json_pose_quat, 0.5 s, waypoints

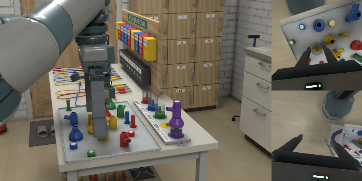R 445 -348 251, 0 0 -100, 0 100 0, 128. L 507 42 37, 0 0 -100, 9 100 0, 56. Base. Camera 379 -1045 540, 21 93 -31, 97 -23 -1
{"right": {"position": [0.445, -0.348, 0.251], "rotation": [0.001, 0.000, -1.000, 0.000], "gripper": 0.128}, "left": {"position": [0.507, 0.042, 0.037], "rotation": [0.001, -0.045, -0.999, 0.000], "gripper": 0.056}, "base": [0.000, 0.000, 0.000]}

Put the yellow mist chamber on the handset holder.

{"left": {"position": [0.507, 0.042, 0.041], "rotation": [-0.002, -0.042, -0.999, 0.002], "gripper": 0.031}}
